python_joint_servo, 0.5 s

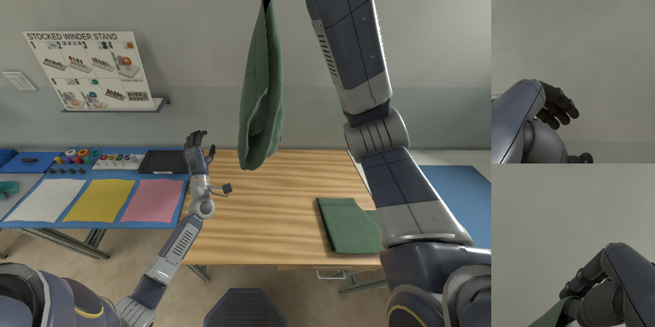R joints 6 96 -36 80 15 -82 34, 638 -45 928, 74 6 -67, 67 5 74, 0, tips 14 39 125, 22 49 125, 6 49 126, -12 47 122, -28 49 110. L joints 58 10 -82 91 59 39 -26, 585 135 546, 98 -19 -11, -18 -43 -88, 45, tips 15 -17 124, 21 -77 125, 4 -77 125, -12 -77 122, -28 -79 109. Torso joints 768. Base. Head 0 49. Camera 113 0 966, 66 0 -75, 0 -100 0
right.servo_j([0.102, 1.668, -0.634, 1.391, 0.254, -1.436, 0.593])
right.gripper.move(0.000)
right.move_thumb(0.014, 0.039, 0.125)
right.move_index(0.022, 0.049, 0.125)
right.move_middle(0.006, 0.049, 0.126)
right.move_ring(-0.012, 0.047, 0.122)
right.move_little(-0.028, 0.049, 0.110)
left.servo_j([1.017, 0.180, -1.435, 1.586, 1.022, 0.675, -0.453])
left.gripper.move(0.045)
left.move_thumb(0.015, -0.017, 0.124)
left.move_index(0.021, -0.077, 0.125)
left.move_middle(0.004, -0.077, 0.125)
left.move_ring(-0.012, -0.077, 0.122)
left.move_little(-0.028, -0.079, 0.109)
torso.move(0.768)
base.move(0.000, 0.000, 0.000)
head.move(0.002, 0.852)

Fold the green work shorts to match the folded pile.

right.servo_j([0.062, 1.750, -0.640, 1.277, 0.271, -1.413, 0.583])
right.gripper.move(0.001)
right.move_thumb(0.019, 0.076, 0.105)
right.move_index(0.019, 0.029, 0.116)
right.move_middle(0.005, 0.037, 0.119)
left.servo_j([0.897, 0.240, -1.478, 1.511, 0.892, 1.024, -0.241])
left.move_middle(0.004, -0.076, 0.125)
left.move_ring(-0.012, -0.077, 0.121)
head.move(0.001, 0.852)
